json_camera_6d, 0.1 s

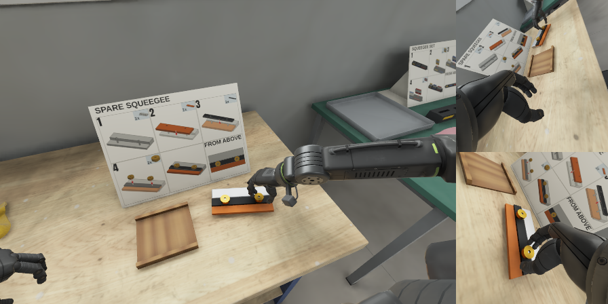R 96 128 591, 3 74 67, -81 -38 45, 34, tips 12 16 105, 20 63 105, 5 63 105, -8 33 55, -18 33 50. L -353 236 352, 0 73 68, -57 56 -60, 34, tips 12 -16 104, 20 -62 105, 5 -62 105, -8 -34 56, -18 -33 50. Base. Head -20 43. Camera 1424, 0 -73 -68
{"right": {"position": [0.096, 0.128, 0.591], "rotation": [-0.587, 0.556, -0.589, -0.809, -0.380, 0.448], "gripper": 0.034, "thumb": [0.012, 0.016, 0.105], "index": [0.020, 0.063, 0.105], "middle": [0.005, 0.063, 0.105], "ring": [-0.008, 0.033, 0.055], "little": [-0.018, 0.033, 0.050]}, "left": {"position": [-0.353, 0.236, 0.352], "rotation": [0.820, 0.392, -0.417, -0.572, 0.560, -0.599], "gripper": 0.034, "thumb": [0.012, -0.016, 0.104], "index": [0.020, -0.062, 0.105], "middle": [0.005, -0.062, 0.105], "ring": [-0.008, -0.034, 0.056], "little": [-0.018, -0.033, 0.050]}, "base": [0.000, 0.000, 0.000], "head": [-0.352, 0.750]}

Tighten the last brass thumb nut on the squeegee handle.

{"right": {"position": [0.095, 0.132, 0.599], "rotation": [-0.147, 0.676, -0.722, -0.989, -0.099, 0.108], "gripper": 0.034, "thumb": [0.012, 0.016, 0.105], "index": [0.020, 0.063, 0.105], "middle": [0.005, 0.062, 0.105], "ring": [-0.008, 0.034, 0.054], "little": [-0.018, 0.033, 0.050]}, "left": {"position": [-0.354, 0.236, 0.353], "rotation": [0.820, 0.392, -0.417, -0.572, 0.560, -0.599], "gripper": 0.034, "thumb": [0.013, -0.016, 0.104], "index": [0.020, -0.062, 0.105], "middle": [0.005, -0.062, 0.105], "ring": [-0.008, -0.034, 0.055], "little": [-0.018, -0.033, 0.049]}, "base": [0.000, 0.000, 0.000], "head": [-0.351, 0.750]}
